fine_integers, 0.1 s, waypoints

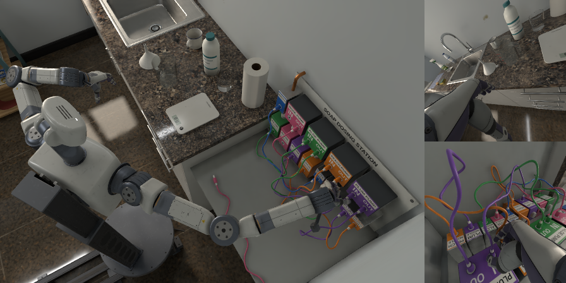R 405 -891 232, 44 -78 -44, 39 61 -69, 18, tips 15 25 124, 15 73 125, 6 44 72, -10 40 67, -22 40 59. L 402 198 271, 0 0 -100, -100 0 0, 96, tips 15 12 123, 21 -106 124, 4 -106 125, -13 -107 122, -28 -104 102. Base. Camera -152 -688 1375, 42 26 -87, 47 -88 -4
40459,-89113,23177,2070,22432,-11477,1819,1464,2539,12423,1451,7338,12519,633,4378,7225,-966,3971,6743,-2162,3957,5869,40234,19821,27142,22218,-22196,-15,9600,1510,1200,12309,2107,-10567,12423,400,-10621,12530,-1252,-10689,12155,-2813,-10438,10221,0,0,0

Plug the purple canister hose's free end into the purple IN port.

33193,-83898,25177,2195,22440,-11441,1685,1445,2565,12424,1451,6937,12520,631,4387,7372,-977,4003,6706,-2153,3960,5905,40236,19806,27240,22215,-22199,-2,9600,1510,1197,12309,2107,-10566,12423,400,-10620,12530,-1252,-10689,12155,-2813,-10439,10221,22,-13,3
